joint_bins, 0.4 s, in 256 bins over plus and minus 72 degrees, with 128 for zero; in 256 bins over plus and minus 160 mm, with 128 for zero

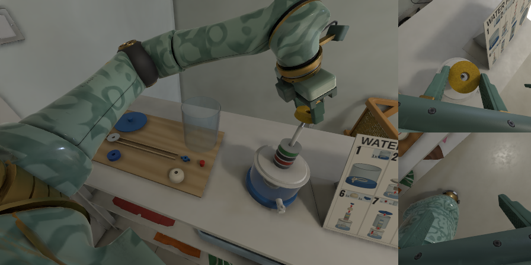R joints 21 79 -55 120 76 -72 74, 297 -386 736, 0 0 -100, -13 -99 0, 110. L joints 104 28 -75 100 -126 91 4, 556 29 1119, 42 -38 -83, -68 -74 0, 50. Torso joints 296. Base. Head 36 42. Camera 151 49 1337, 60 44 -67, 59 -81 0

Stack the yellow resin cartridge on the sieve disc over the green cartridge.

128 128 128 128 128 128 128 255 124 128 126 130 125 124 131 92 128 128 128 128 128 128
